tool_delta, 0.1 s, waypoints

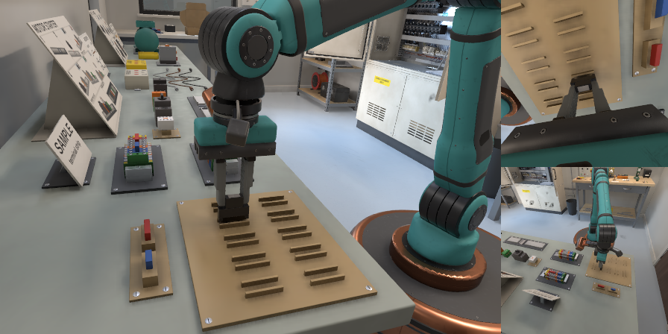R -13 265 465, 0 100 0, -96 0 -29, 27. Camera 312, 2 42 91, 100 -5 0

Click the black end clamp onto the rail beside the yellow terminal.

R485499454500500500473
